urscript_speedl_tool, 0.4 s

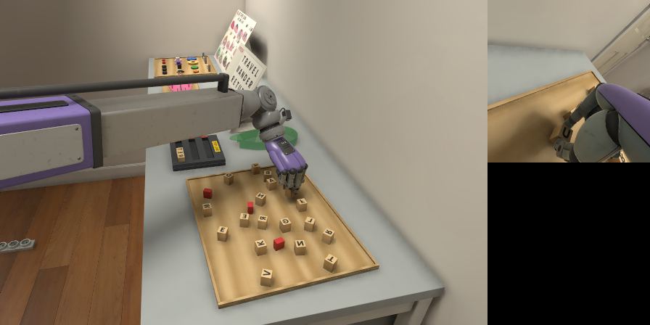R 125 521 714, 0 100 0, 64 0 -77, 1, tips 15 33 122, 16 63 122, 6 33 79, -8 29 72, -17 31 63. Base. Camera 1385, 1 53 85, 100 -1 0

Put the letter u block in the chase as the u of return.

speedl(in_tool([-0.042, -0.164, -0.095, -0.07, 0.02, -0.48]), a=5)
rq_move(254)
set_thumb([0.000, 0.000, 0.000])
set_index([0.000, 0.000, 0.000])
set_middle([0.000, -0.001, -0.009])
set_ring([0.000, -0.001, -0.008])
set_little([0.001, 0.000, -0.006])
set_base([0.000, 0.000, 0.000])
